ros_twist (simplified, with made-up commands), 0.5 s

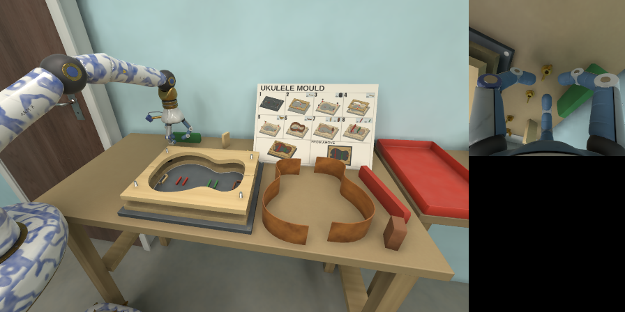R 660 -176 46, 0 0 -100, 100 -2 0, 39, tips 0 -27 133, 24 14 132, -23 13 132. Base. Camera -118 -612 463, 84 20 -51, 21 -98 -4

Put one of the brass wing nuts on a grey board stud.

twist: {linear: {x: 0.000, y: 0.000, z: -0.080}, angular: {x: 0.00, y: 0.01, z: 0.02}}
gripper: {position: 0.039}
thumb: {thumb_x: 0.000, thumb_y: 0.000, thumb_z: 0.000}
index: {index_x: 0.000, index_y: 0.000, index_z: 0.000}
middle: {middle_x: 0.000, middle_y: 0.000, middle_z: 0.000}
cmd_vel: {linear: {x: 0.000, y: 0.000}, angular: {z: 0.000}}
